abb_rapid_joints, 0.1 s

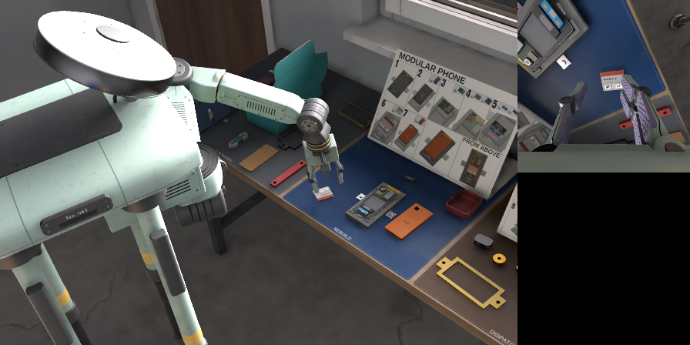R joints -80 104 101 126 92 70 64, 623 136 62, 13 4 -99, -93 35 -10, 57. Torso joints 618. Base. Camera -11 -1054 1315, 26 70 -66, 89 -45 -13
MoveAbsJ [-80.4,103.7,100.7,126.4,92.2,69.9,64.4], vmax, fine, tool0;
g_MoveTo 57.3;
Set_torso [618.2];
Set_base [0.0,0.0,0.0];

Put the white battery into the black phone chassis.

MoveAbsJ [-79.7,102.4,102.4,121.9,87.1,72.3,62.6], vmax, fine, tool0;
Set_base [-0.1,0.0,0.0];
